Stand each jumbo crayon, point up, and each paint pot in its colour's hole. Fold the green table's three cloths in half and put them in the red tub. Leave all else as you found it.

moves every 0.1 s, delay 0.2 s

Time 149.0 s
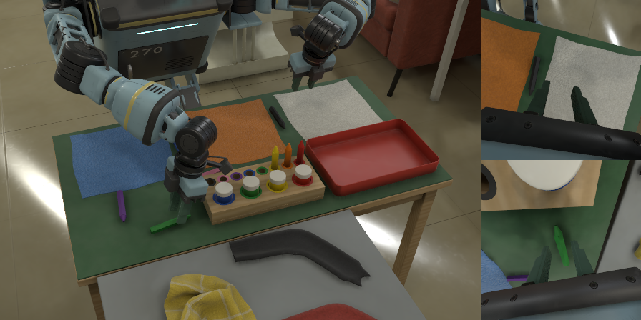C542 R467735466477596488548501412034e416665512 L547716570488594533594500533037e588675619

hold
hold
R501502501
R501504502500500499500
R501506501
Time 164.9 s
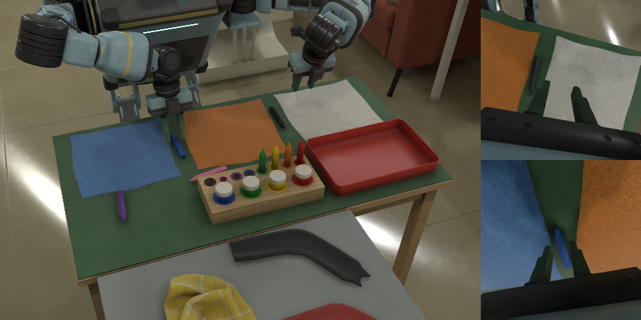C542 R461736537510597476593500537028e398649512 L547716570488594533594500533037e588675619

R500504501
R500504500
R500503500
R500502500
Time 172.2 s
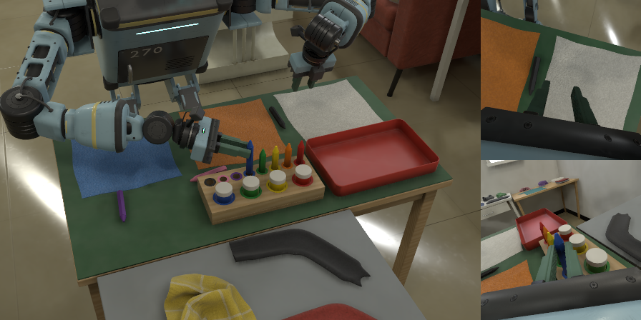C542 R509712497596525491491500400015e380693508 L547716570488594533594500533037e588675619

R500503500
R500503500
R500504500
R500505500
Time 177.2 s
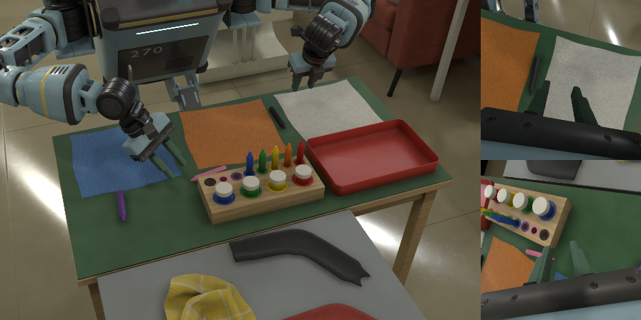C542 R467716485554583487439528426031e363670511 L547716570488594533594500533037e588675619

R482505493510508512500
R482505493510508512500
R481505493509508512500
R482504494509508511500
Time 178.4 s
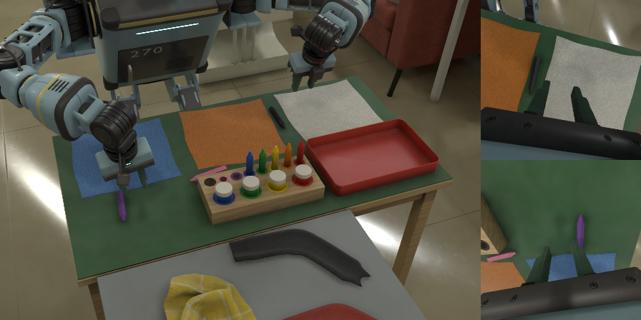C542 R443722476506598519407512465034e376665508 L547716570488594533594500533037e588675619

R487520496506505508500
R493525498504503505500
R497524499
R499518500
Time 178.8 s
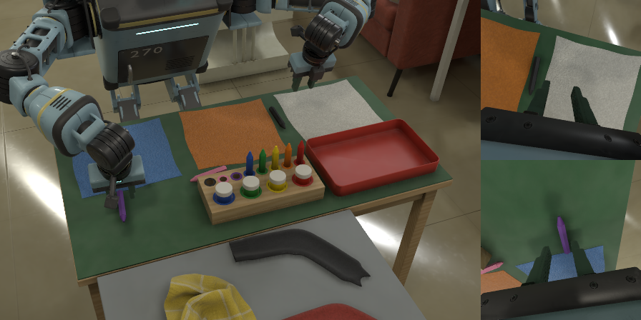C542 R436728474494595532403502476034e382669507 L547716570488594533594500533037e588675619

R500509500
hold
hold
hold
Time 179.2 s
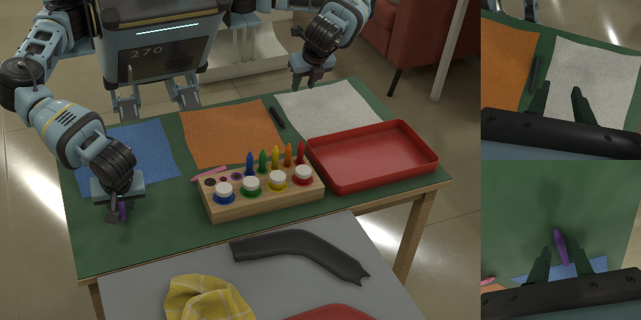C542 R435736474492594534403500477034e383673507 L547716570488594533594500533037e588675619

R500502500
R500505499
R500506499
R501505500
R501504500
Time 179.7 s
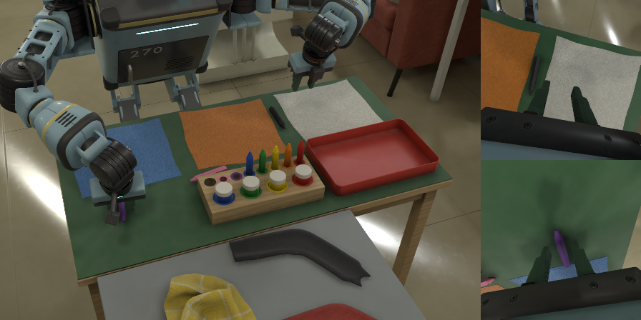C542 R435737474492594533403500477034e383673507 L547716570488594533594500533037e588675619

R500503500
R500502500
R500502500
R500502500
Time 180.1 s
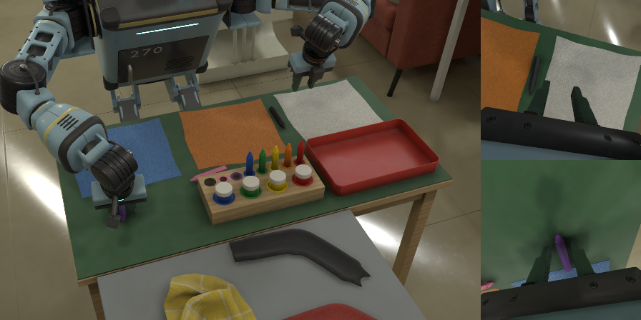C542 R435739474492594533403500477034e384674507 L547716570488594533594500533037e588675619

R500502500
R500502500
hold
R500500500
hold
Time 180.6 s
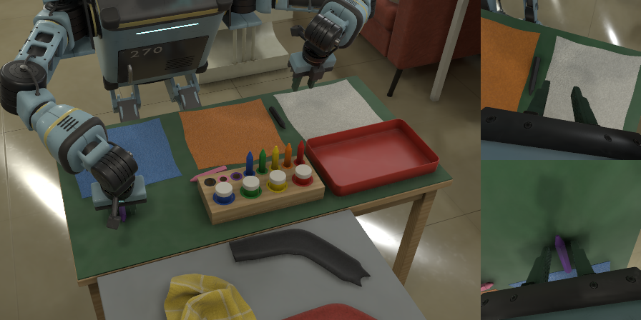C542 R435739474492594533403500477034e384675507 L547716570488594533594500533037e588675619

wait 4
R500500500500500500495
hold
R500500500499500500495
hold
R499500500500500500495
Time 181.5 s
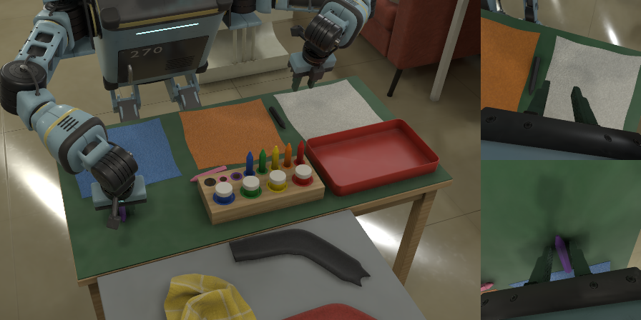C542 R435739474492594533403500477024e384675507 L547716570488594533594500533037e588675619

hold
R500500500500500500495
hold
R500500500500500500495
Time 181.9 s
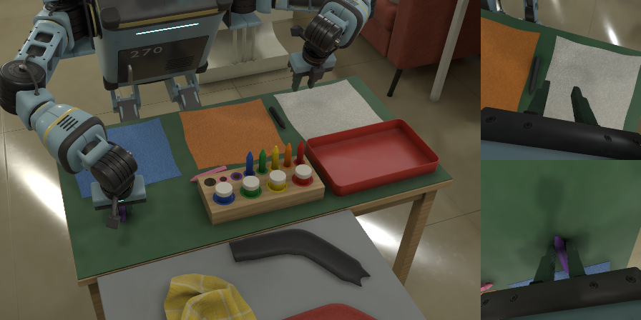C542 R435739474492594533403500477016e383675507 L547716570488594533594500533037e588675619

hold
R500500500500500500495
hold
R500500500500500500504
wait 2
R500489501
R500476501
R502464502499499499500
R505461503498498498500
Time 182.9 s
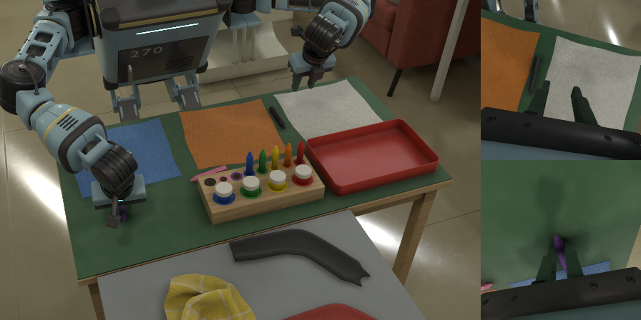C542 R435738474492594533403500477015e383674507 L547716570488594533594500533037e588675619

R511468504495496494500
R517479505492493491500
R520488505491492489500
R521493505491491489500
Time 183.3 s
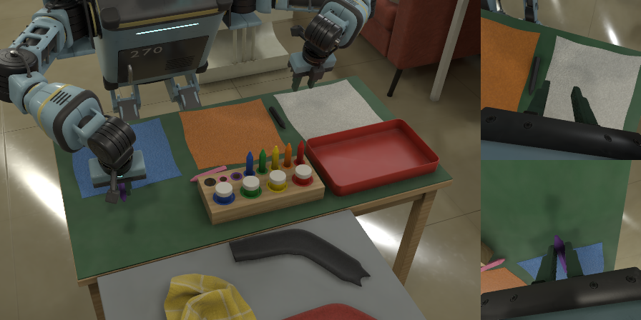C542 R438722475495596529404503473015e380666508 L547716570488594533594500533037e588675619

R521496505490491489500
R521496505490492488500
R521496505491492488500
R521495505491492489500
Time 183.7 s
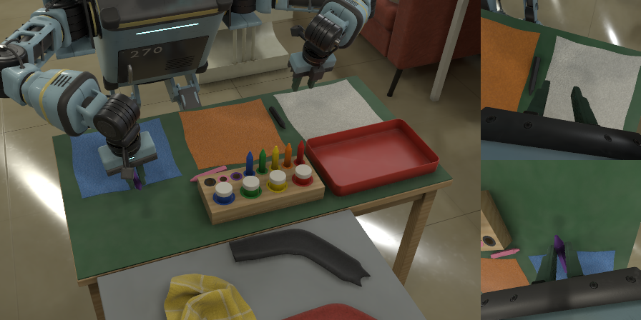C542 R446719477508599514410513460015e376664508 L547716570488594533594500533037e588675619

R522495505490492489500e494498501
R522495505490492489500e493499502
R521495506490491489500e494502501
R521495506491491489500e493505501
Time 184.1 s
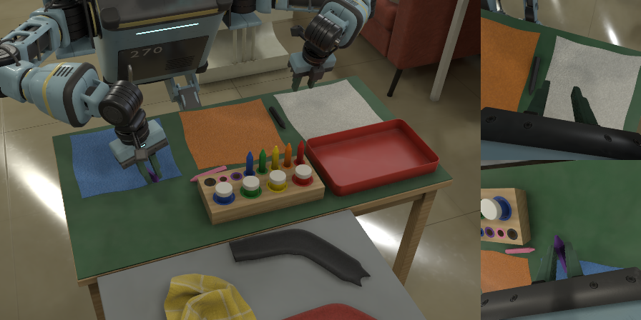C542 R456717479524597502418521446015e372664509 L547716570488594533594500533037e588675619

R521494506491492488500e493504501
R521495506491492488500
R521495506490491489500
R521494506490491489500
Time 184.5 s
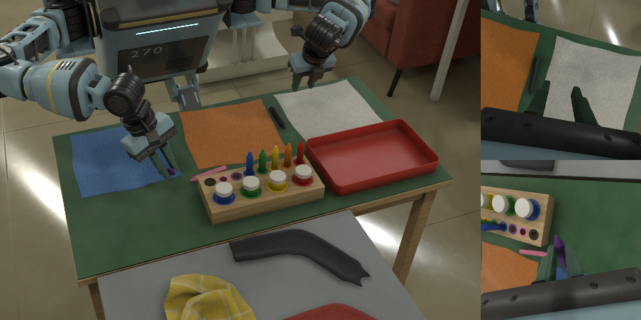C542 R465714482540591492430525433015e370666509 L547716570488594533594500533037e588675619

R521493506490492489500
R521494506491492489500
R521494507491492489500
R521494507490492489500
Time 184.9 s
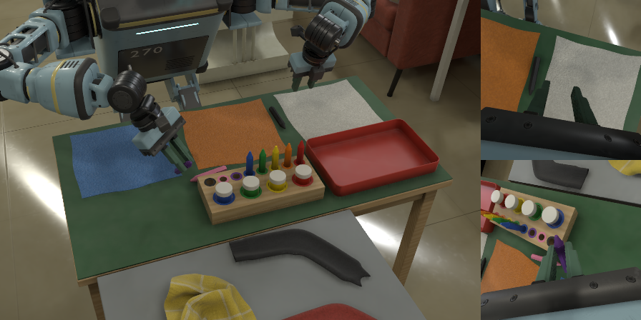C542 R474712484556581485443524421015e369668509 L547716570488594533594500533037e588675619

R521493507490492489500
R521493507491491488500e503507499
R521493507491491488500
R520493508490492489500
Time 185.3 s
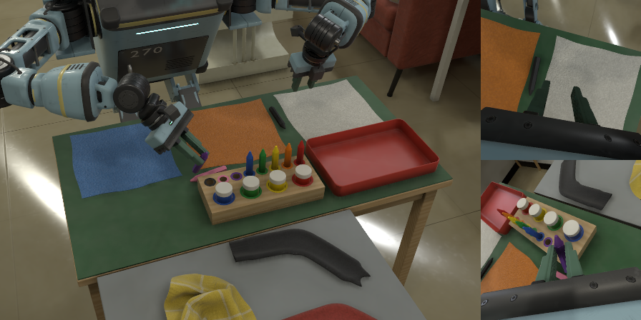C542 R484709487571568481457520412015e369672509 L547716570488594533594500533037e588675619

R520493508490492489500
R521493508490492489500
R520495508490492489500
R519498508491492489500
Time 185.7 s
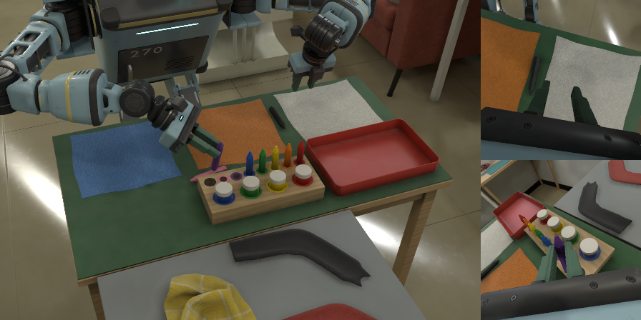C542 R493706491583552482472512405015e371676508 L547716570488594533594500533037e588675619

R515507506493493491500
R511515504495495494500
R505518502497498497500e503514501
R502515501
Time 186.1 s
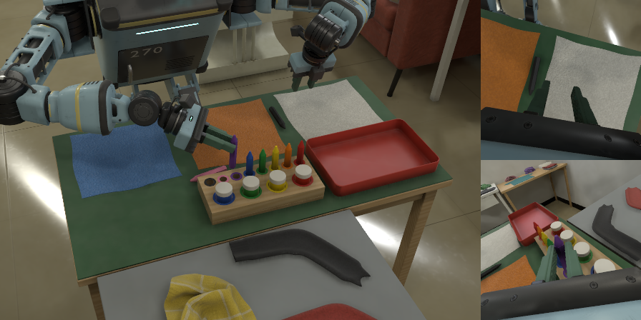C542 R501705494592537487485502401015e374683508 L547716570488594533594500533037e588675619

R500509500
hold
hold
R500500500
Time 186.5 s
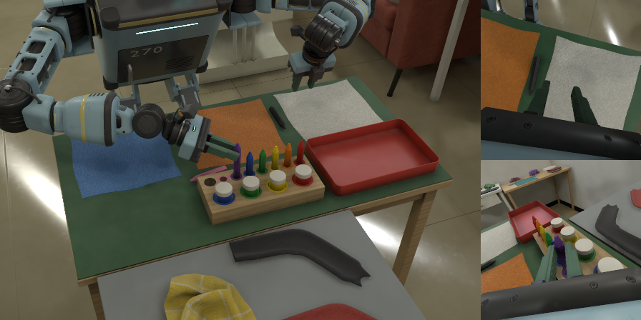C542 R502712494593534487486500401015e375688508 L547716570488594533594500533037e588675619

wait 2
R499501501
R499502501
R499502500
R500502500
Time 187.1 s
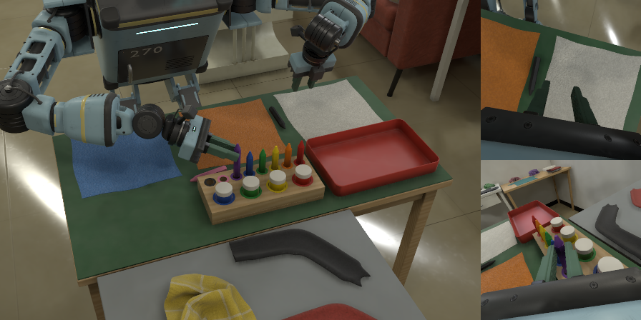C542 R502712494593534487486500401015e375688508 L547716570488594533594500533037e588675619

R500503500
R500503500
R500503500
R500504500
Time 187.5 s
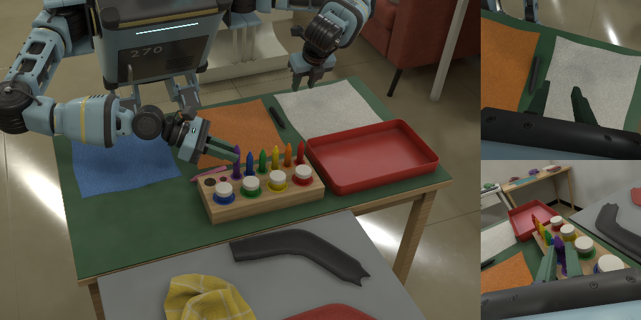C542 R502713494593534487486500401015e375689509 L547716570488594533594500533037e588675619

R500505500
R500506500
R500506500
R500505500
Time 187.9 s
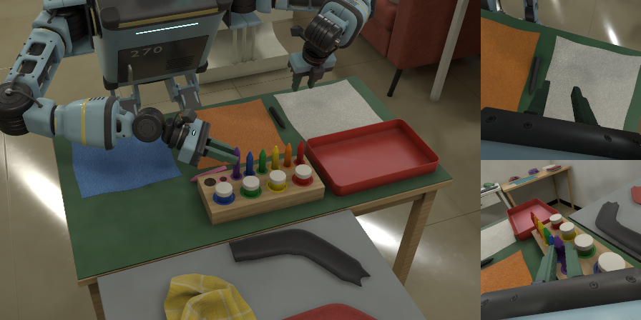C542 R502715494593534487486500401015e375690509 L547716570488594533594500533037e588675619

R500505500
R500506500
R500506500
R500505500
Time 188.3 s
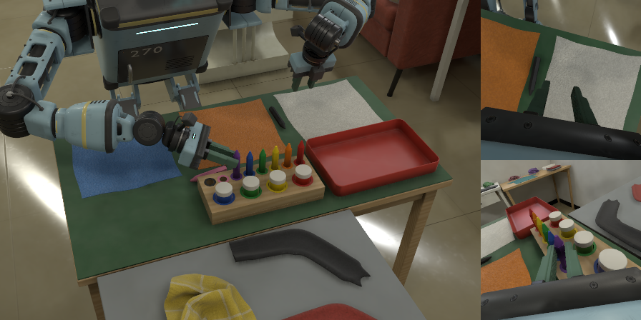C542 R502717494593534487486500401015e375692509 L547716570488594533594500533037e588675619

R500505500
R500506500
R500505500
R500500500
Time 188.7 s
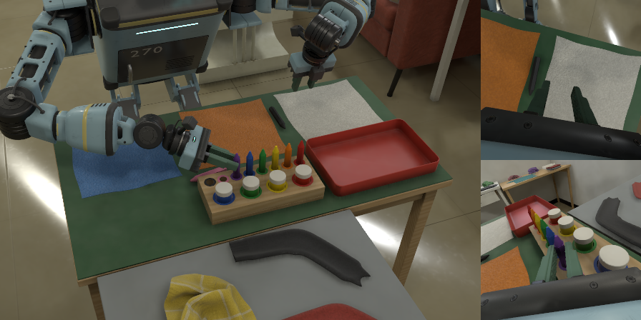C542 R502720494593534487486500401015e375694509 L547716570488594533594500533037e588675619

hold
hold
hold
hold
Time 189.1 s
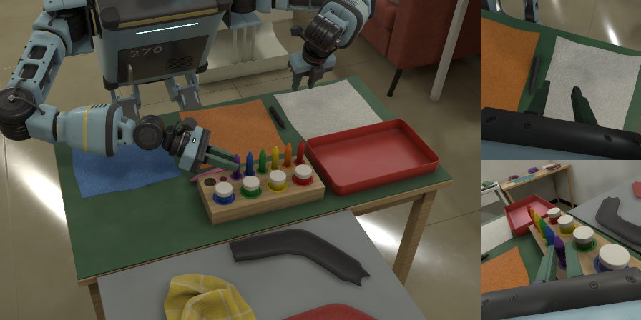C542 R502720494593534487486500401015e375695509 L547716570488594533594500533037e588675619

hold
R500500500500500500513
hold
hold
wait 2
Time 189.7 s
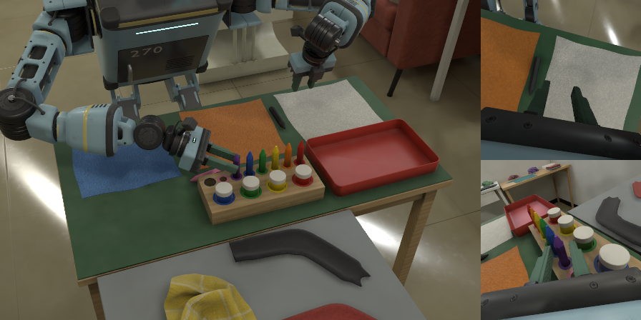C542 R502720494593534487486500401028e375695510 L547716570488594533594500533037e588675619

hold
hold
R490495501
R479488502
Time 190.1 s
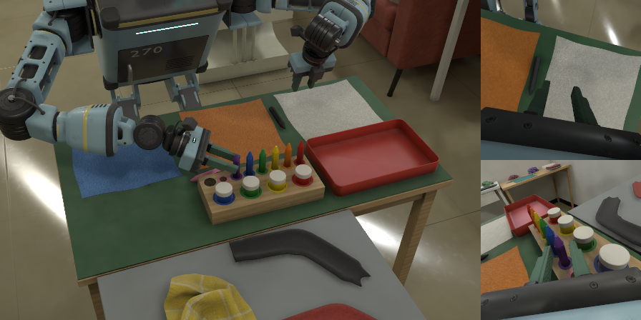C542 R502720494593534487486500401028e375695510 L547716570488594533594500533037e588675619

R473478503
R472472504501501501500
R477478503502505505500e481481503
R484489502504509510500
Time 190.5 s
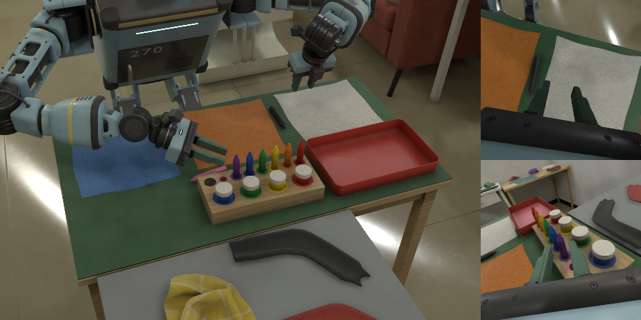C542 R493713495593534487486500401028e367691510 L547716570488594533594500533037e588675619

R490496501505510512500
R493500501505511512500
R493503501505511512500
R493503500505512512500
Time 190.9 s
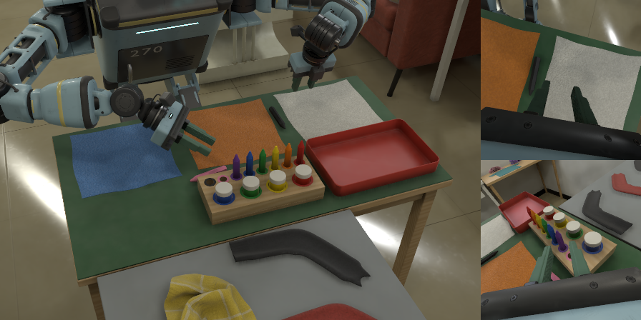C542 R486709496585548478473503404028e362684511 L547716570488594533594500533037e588675619

R494504501506512511500
R495505501506512510500
R495505501507512509500e515488496
R496504501508513508500
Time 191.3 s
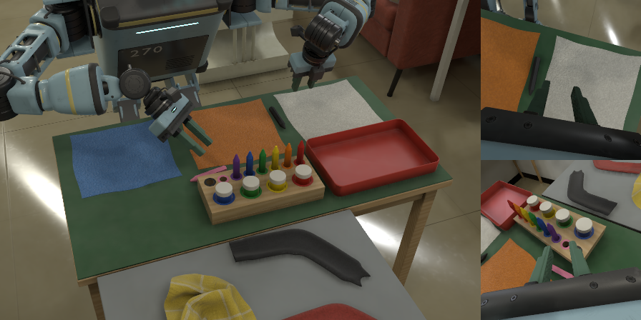C542 R483710497571564469456505410028e367681509 L547716570488594533594500533037e588675619

R496504501508514507500
R497504501508514506500
R497504501509514505500
R497503501509514504500
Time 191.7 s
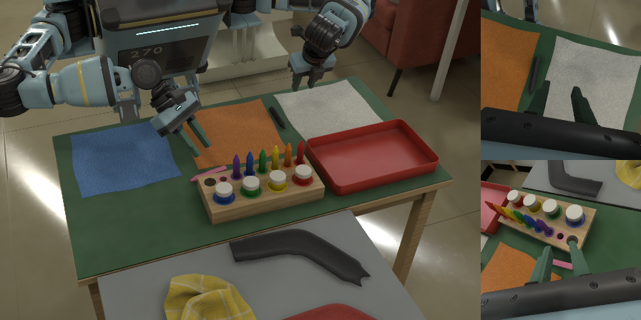C542 R482712497556575464438509422028e374677508 L547716570488594533594500533037e588675619

R497503501509514503500
R498503502509514502500
R498504502509514502500
R499504502509514501500e511496500
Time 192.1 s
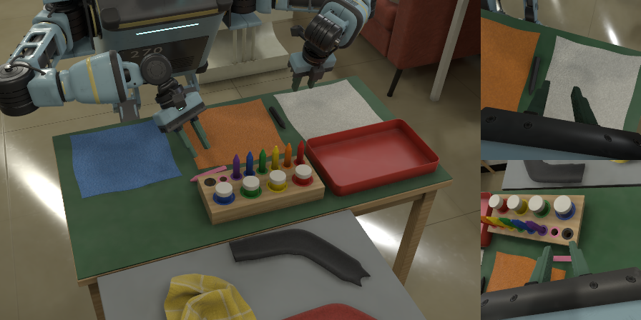C542 R480714498544583465422515439028e380675507 L547716570488594533594500533037e588675619

R499503501509514501500
R499502501509514501500
R499504502509514500500
R499503502509514500500
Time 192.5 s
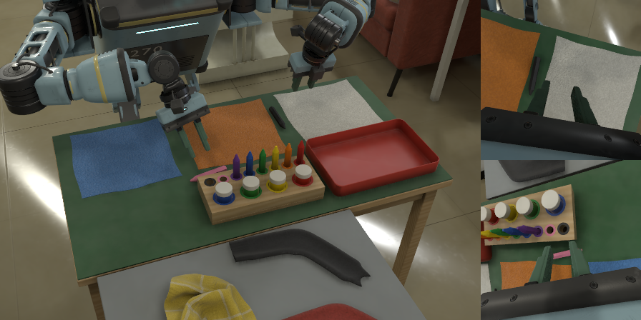C542 R480715499535588468411521460028e384674507 L547716570488594533594500533037e588675619

R499502501509515500500
R500502502508515499500
R500503502508515499500
R500503502509514499497
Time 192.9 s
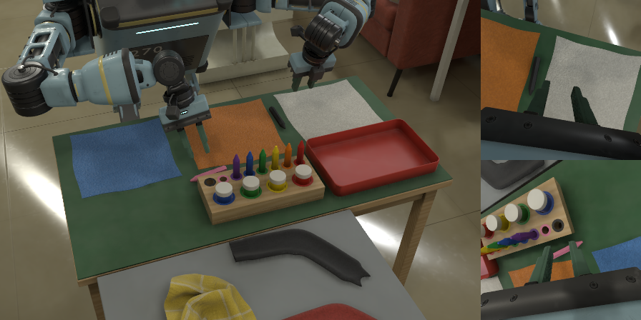C542 R479716499529592473405525483028e387675507 L547716570488594533594500533037e588675619

R500502501509514499500
R500502502509515499500
R500503502508515499500
R500503502508514499500
